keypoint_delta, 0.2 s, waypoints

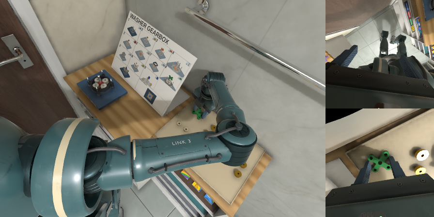R 224 658 450, 0 100 1, 57 1 -82, 49. L -593 226 286, 0 100 0, 100 0 2, 110. Base. Camera 679, 6 82 57, 100 -8 0

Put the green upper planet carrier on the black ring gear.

R500502500499500500500500500 L500500500 B500500500
